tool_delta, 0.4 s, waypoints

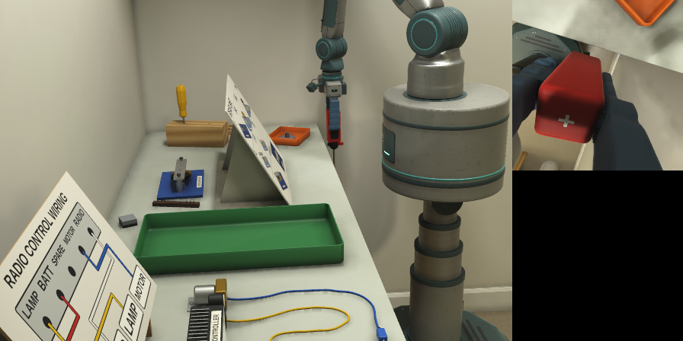R 221 613 2135, 0 100 0, -3 0 100, 41. Base. Camera 657, -2 34 94, 100 5 0

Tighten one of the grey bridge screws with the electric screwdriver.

R499496374496503498490 B500500500
